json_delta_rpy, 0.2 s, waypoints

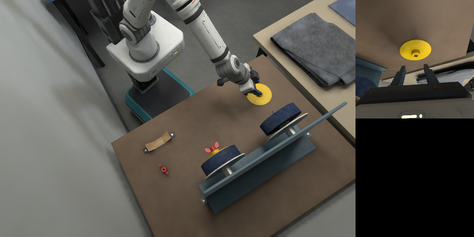R 640 163 901, 41 47 -79, -75 66 0, 48. Camera 804 -323 1729, -34 18 -92, 69 71 -12

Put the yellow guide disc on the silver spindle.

{"arm": {"position": {"x": -0.6, "y": 11.4, "z": -25.2}, "rotation": {"roll": -0.5, "pitch": 0.2, "yaw": -1.5}}}
